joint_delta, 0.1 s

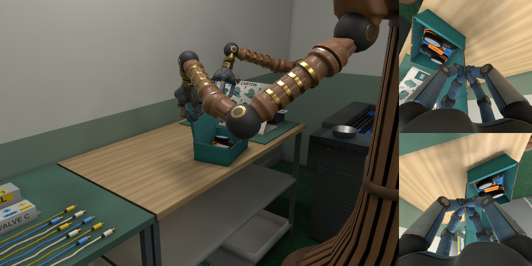R joints 48 58 -72 97 73 -91 -69, 727 -169 222, 8 39 -92, -36 87 33, 2, tips 0 -11 178, 12 1 177, 1 11 178, -11 -1 177. L joints 51 54 -72 105 65 -92 -55, 712 173 227, 17 -35 -92, 17 93 -32, 1, tips 0 10 178, 11 -2 178, 0 -11 178, -11 1 176. Torso joints 461. Base. Camera 35 1404 642, 43 -84 -33, -89 -46 -1

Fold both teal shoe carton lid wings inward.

R526474487577433501635498t500522484i470497478m496466474r531502476 L511478488558438486620499t500476483i465504473m500535472r528497480 B500500500
